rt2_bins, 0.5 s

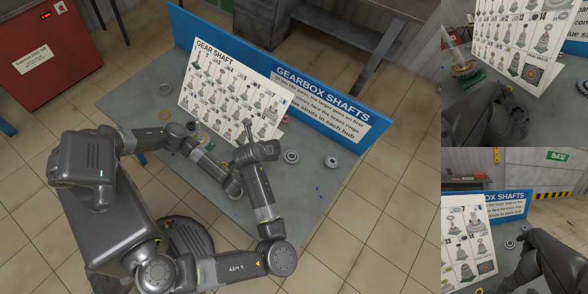R 549 -24 1055, 21 45 -87, 90 -43 0, 69, tips 15 -10 124, 15 104 124, 6 44 74, -10 40 66, -21 39 59. L 511 17 816, 49 -12 -87, -24 -97 0, 46, tips 15 -5 125, 15 -88 125, 6 -44 74, -10 -40 66, -21 -39 60. Base. Camera 124 -353 1924, 28 42 -86, 82 -57 -1

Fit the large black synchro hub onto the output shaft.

0 128 128 128 128 128 128 72 128 128 128 128 128 128 128 128 128 128 128 128 128 128 128 128 128 117 128 128 128 126 128 128 128 128 128 128 128 128 128 128 128 128 128 128 128 128 128 128
